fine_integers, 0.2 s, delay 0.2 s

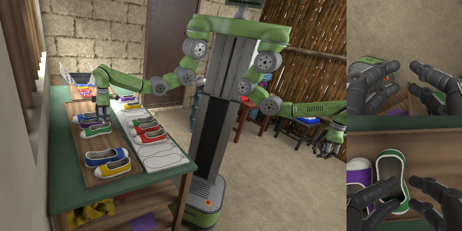R 455 -549 884, 8 2 -100, 61 79 7, 12, tips 19 -14 146, 18 14 147, -18 13 146, -18 -14 147. L 200 563 930, 0 1 -100, 96 27 0, 12, tips 18 15 147, 18 -14 147, -18 -14 147, -18 14 147. Base. Camera 1200 86 1420, -85 -27 -44, -36 92 13
45530,-54917,88448,9895,29056,705,1237,1852,-1412,14622,1842,1425,14661,-1842,1339,14604,-1842,-1421,14657,19991,56314,93029,-18991,-24967,-49,1241,1843,1464,14678,1842,-1378,14663,-1842,-1422,14669,-1842,1425,14669,0,0,0

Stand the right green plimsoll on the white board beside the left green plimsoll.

45887,-55086,85833,9893,29068,711,1249,1852,-1341,14549,1842,1404,14670,-1842,1343,14596,-1842,-1428,14672,19988,56312,93032,-18996,-24975,-58,1281,1842,1462,14680,1842,-1410,14675,-1842,-1454,14681,-1842,1457,14680,2,-1,0
